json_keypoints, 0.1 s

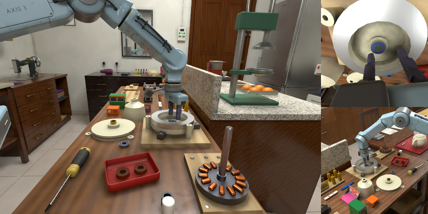R 714 -72 85, -1 0 -100, -11 -99 1, 44. Base. Camera 323 -576 312, 53 79 -31, 84 -55 2
{"arm": {"points": [715.0, -71.6, 204.8, 717.7, -40.4, 84.6, 710.3, -103.9, 85.0]}, "base": [0.0, 0.0, 0.000]}

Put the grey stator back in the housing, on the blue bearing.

{"arm": {"points": [704.2, -108.0, 230.4, 706.8, -78.8, 110.4, 700.0, -137.4, 110.5]}, "base": [-0.1, -0.1, 0.000]}
